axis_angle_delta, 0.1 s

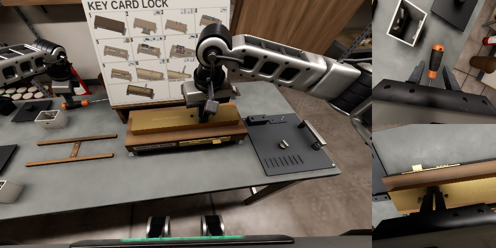R 395 -59 129, 0 1 -100, -18 98 1, 8. L 574 461 52, 8 31 -95, 94 29 17, 46. Base. Head -1 53. Camera 114 -1 468, 60 -1 -80, -2 -100 0

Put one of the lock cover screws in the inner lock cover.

right position: 0.0 -0.1 -0.1; rotation: 0.00 0.00 -1.00 28.5; gripper: 0.0
left position: 0.0 0.0 0.0
base: 0.0 0.0 0.0
